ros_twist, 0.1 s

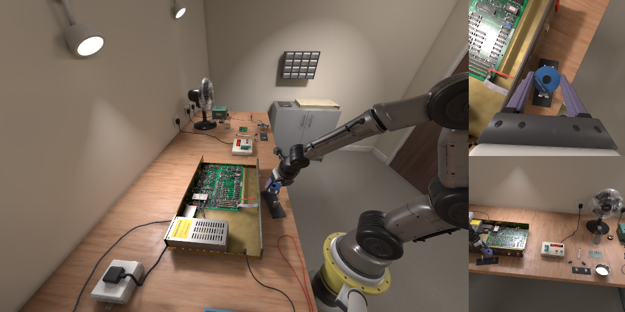R 333 3 96, 38 -18 -91, -43 -90 0, 52. Camera 68 443 576, 64 -53 -56, -64 -77 0

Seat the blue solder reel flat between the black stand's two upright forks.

twist: {linear: {x: -0.005, y: 0.010, z: -0.007}, angular: {x: -0.03, y: -0.04, z: 0.06}}
gripper: {position: 0.043}
